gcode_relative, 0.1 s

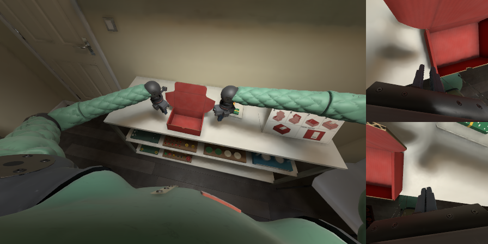R 640 -113 131, 0 0 -100, 38 -93 0, 1. L 625 253 129, 12 -15 -98, -47 -88 8, 15. Base. Head 12 54. Camera 131 16 759, 57 13 -81, 21 -98 0

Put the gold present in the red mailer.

T1 G91 G1 X21.5 Y-7.2 Z-0.2 A0.0 B0.1 C3.7 S18.0
T2 G91 G1 X-1.3 Y5.5 Z2.1 A-1.4 B-2.2 C-5.4 S20.0
